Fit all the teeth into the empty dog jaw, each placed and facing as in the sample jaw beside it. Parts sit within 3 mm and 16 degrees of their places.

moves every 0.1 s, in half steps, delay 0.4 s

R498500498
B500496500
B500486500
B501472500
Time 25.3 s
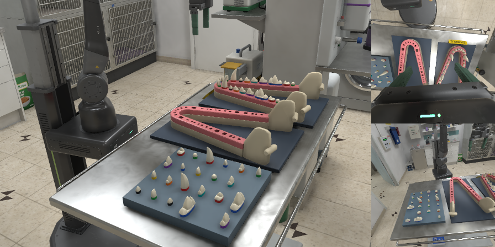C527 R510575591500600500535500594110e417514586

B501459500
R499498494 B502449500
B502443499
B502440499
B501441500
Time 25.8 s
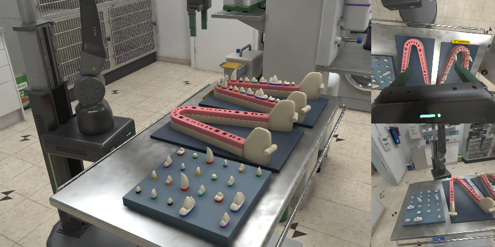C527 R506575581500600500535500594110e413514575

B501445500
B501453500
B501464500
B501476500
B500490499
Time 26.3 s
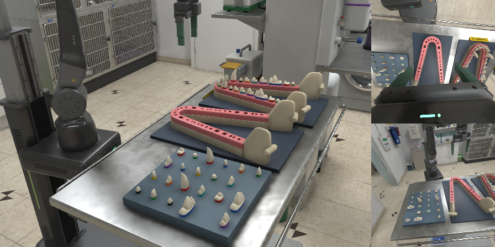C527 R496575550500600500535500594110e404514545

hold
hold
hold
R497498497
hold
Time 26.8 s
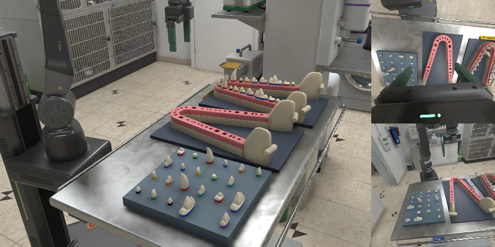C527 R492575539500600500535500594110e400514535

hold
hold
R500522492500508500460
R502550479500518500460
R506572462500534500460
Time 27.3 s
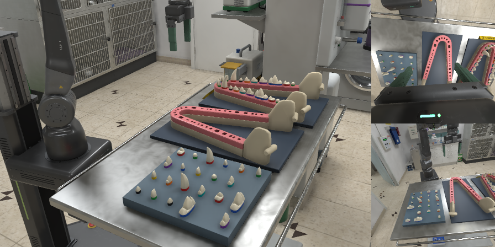C527 R492575540500600500535500594110e400514535

R509582447500552500460
R511594432500564500460
R514600423500572498464
R513604421500576498500
R513602421500576500500
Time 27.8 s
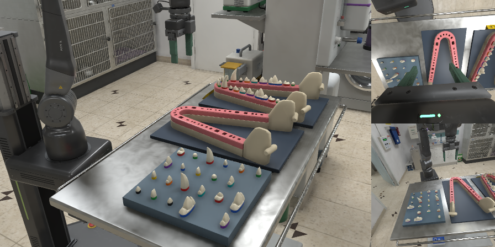C527 R493590532499600500558500582064e403515534

R513598421500574500500
R513594421498574500500
R513584421498576498500
R514574423498574498500
R511562432500566498500
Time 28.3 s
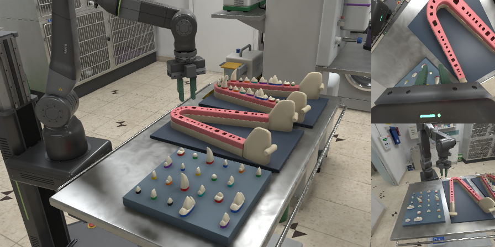C527 R497618511499600501597500525028e417518530

R510550443500558498500
R507536457500542500500
R503524475498524500500
R500512490498510500500
hold
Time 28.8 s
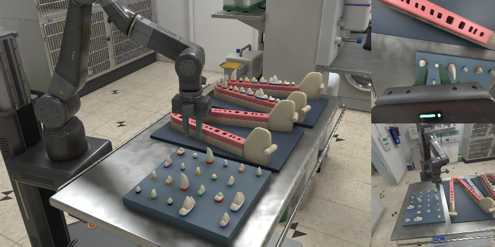C527 R500638491500600501592500460028e432525522

R498498500500500498500
hold
hold
hold
hold
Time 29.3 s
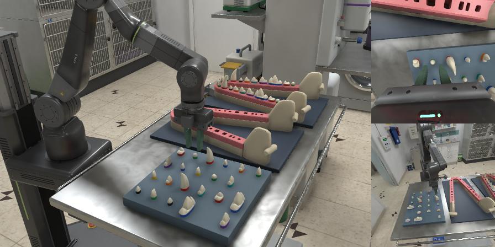C527 R501641488500600500587500450028e434526520

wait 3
R498518502
R499538504
R499540504
R498528502500500500472
R498516500
R498506500
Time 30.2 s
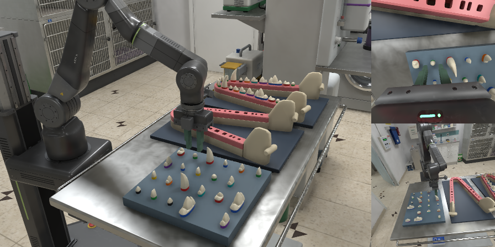C527 R501645488500600500587500450028e437528519

hold
hold
hold
hold
hold
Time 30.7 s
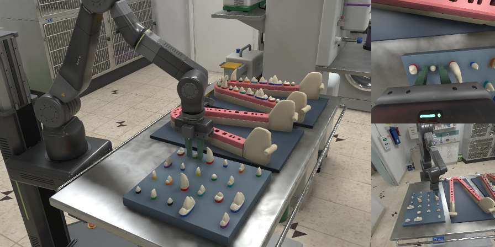C527 R501650489500600500587500450028e439529519

hold
R498476500
R498452502500498500500
R506446509500492500500
R521454520500482500500
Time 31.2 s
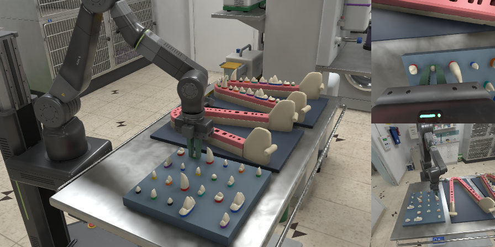C527 R501650489500600500587500450014e439529519

R542460540500464500500
R559464561500448500500
R574472576500436500500
R584476584500426500500
R589484587502422500500
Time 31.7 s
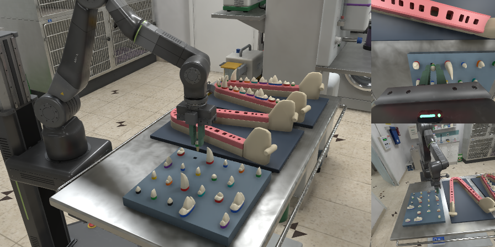C527 R506638493500600500593500464014e435527522

R589490587502424500500
R587494585502424500500
R587496587500422498500
R587498587500422498500
R587498585502424500500
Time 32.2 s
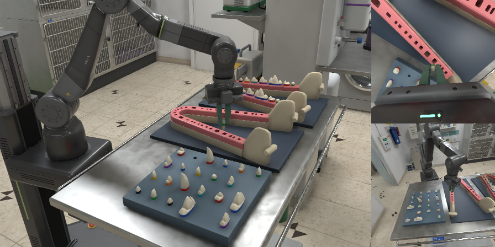C527 R530632515499600500595501531014e448534531

R578498575502432500500
R565498563502442498500
R545494545502458498500
R526494527500474500500
R510496510
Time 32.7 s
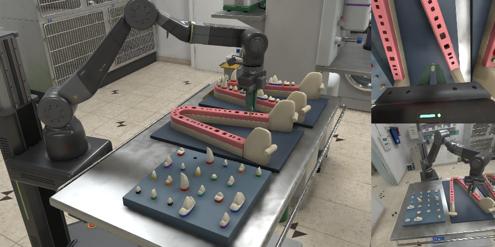C527 R554632538499600500551501586014e465550542

R502498502
R498496498502500498500
hold
R498498498500500500500
hold
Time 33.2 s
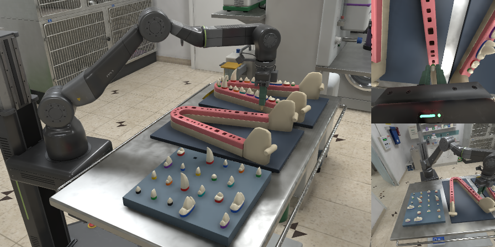C527 R562631545499600500531500595014e470558546

hold
hold
hold
hold
R495496497
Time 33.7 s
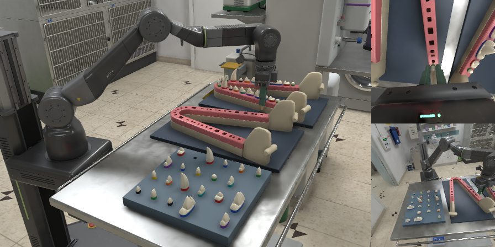C527 R562631545500600500531500595014e470558546

hold
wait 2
R498514500
R498526500
R498530498
R498526498
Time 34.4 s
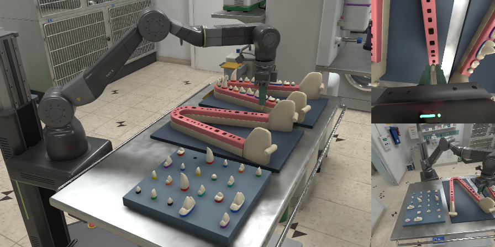C527 R562631544500600500531500595014e470558546

R498522498
R498520498
R497516497
R497510497
hold
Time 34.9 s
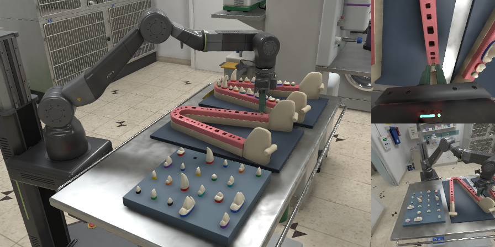C527 R562639545500600500531500595014e471559546

hold
hold
R498498498500500500510
R498498498500500500508
hold
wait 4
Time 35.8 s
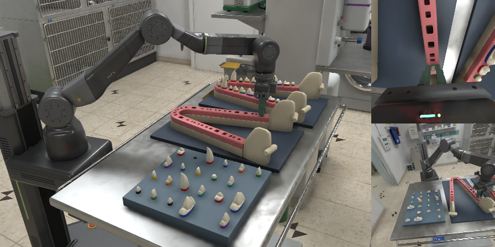C527 R562641545500600501531500595014e472560546

hold
R498498498
R498496498
R498484498
R495470497
R491462488500506500500
R484458473500516500506
R470456447500532500500
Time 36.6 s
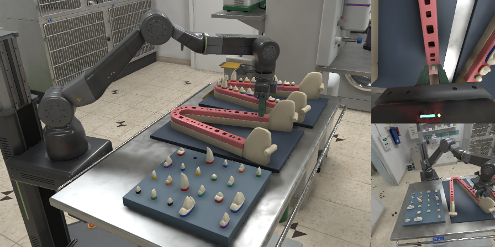C527 R562641545500600500531500595022e472560546

R456456422500544500500
R448456403500556500500
R441458392500564500500
R438464389500566500500
R438470389498566500500
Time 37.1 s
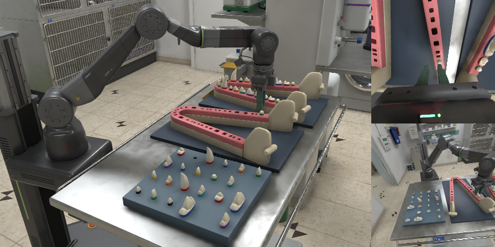C527 R557631536500600500547500588022e465551540

R440478388498564500500
R440488388500564500500
R438506389500566500500
R438522389500566500500
R438538389500566500500
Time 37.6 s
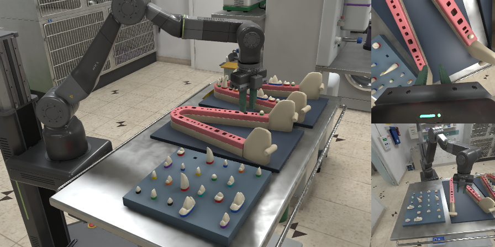C527 R541621507500600500589500545028e452538526

R441550390498564500500
R447556401498558500500
R455556416500550500500
R467550442500536500500
R478540466498522500500
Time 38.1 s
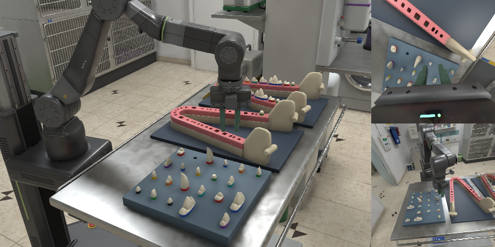C527 R524627477500600501599500484028e446535513

R489520486498510500500
R495506497
hold
hold
hold
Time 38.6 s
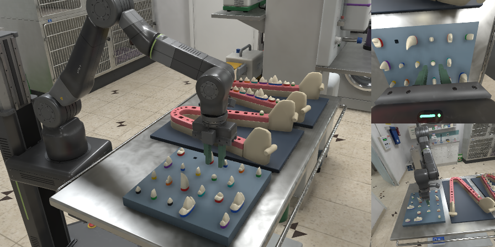C527 R514640460500600500587500450028e447537505

hold
R500498502
R501500504
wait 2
R498498500
hold
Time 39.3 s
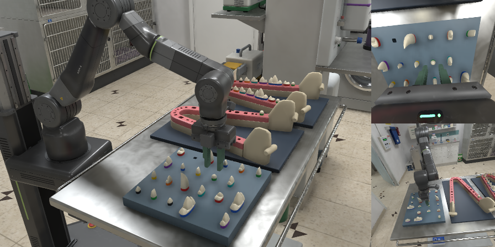C527 R515641460500600500587500450028e447537505

R498510500
R498530500
R498540500
R498534500
R498522500500500500472
R498512500
hold
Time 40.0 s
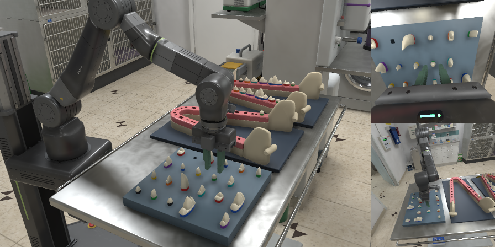C527 R515645460500600500587500450028e449539504

hold
hold
hold
hold
hold
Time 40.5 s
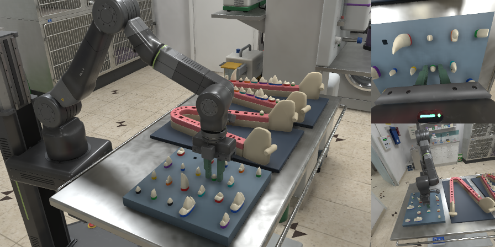C527 R515650460500600500587500450014e450541504

R498474500
R498452502500498500500
R502446510500492500500
R508452519500484500500
R516456535500468500500
R524460552500452500500
R531464567500440500500
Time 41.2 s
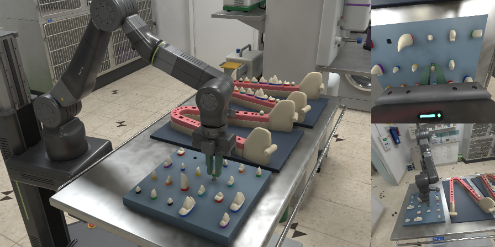C527 R515643460500600500588500452014e448538505

R535466574500434500500
R536470578500430500500
R536474578500430500500
R535484576502430500500
R535492574502430500500
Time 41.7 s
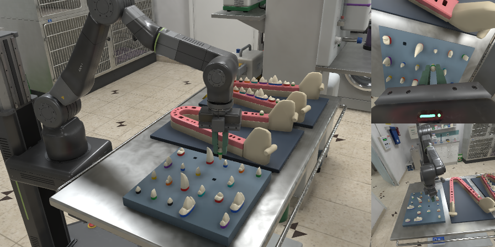C527 R521633473500600500600500491014e447535513

R532502569500438500500
R528508559500446500500
R517514541500462500500
R510516525502478500500
R502510510502490500500
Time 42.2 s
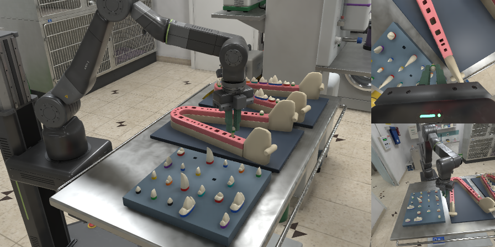C527 R532628494500600500584500555014e451537523

hold
R498498498500500498500
hold
R498498500500500500500
R498498500
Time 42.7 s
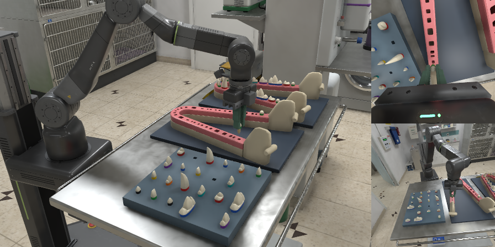C527 R536632502499600500567500574014e453539525

hold
hold
hold
R498498498
hold
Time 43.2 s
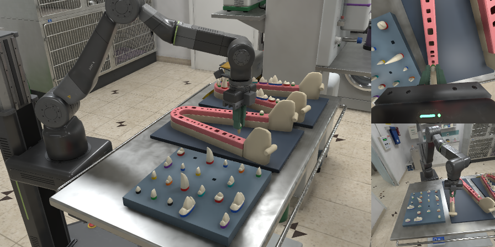C527 R536631502500600500567500574014e453539525

R498498498
R498498498
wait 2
R498512500
R498526500
R498532500
R498528498
R498524498
R498520500
R498516500
